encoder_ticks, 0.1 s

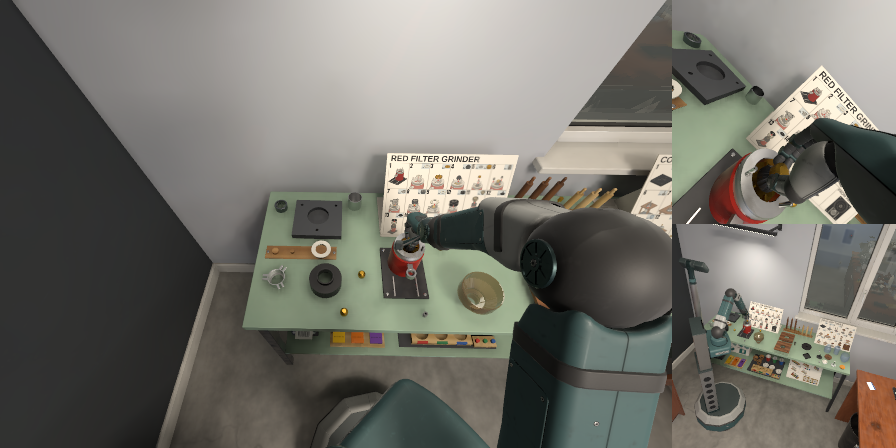R joints -46 37 110 -5 -4, 445 421 163, 3 -2 -100, 65 76 0, 15, tips 17 32 124, 22 60 125, 7 63 125. Torso joints 719. Base. Head 49 54. Camera -12 230 861, 38 44 -81, 76 -65 0
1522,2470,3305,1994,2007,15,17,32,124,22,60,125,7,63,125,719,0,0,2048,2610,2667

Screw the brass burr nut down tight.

1530,2467,3313,1986,2103,0,19,62,109,21,43,118,5,47,117,719,0,0,2048,2610,2667
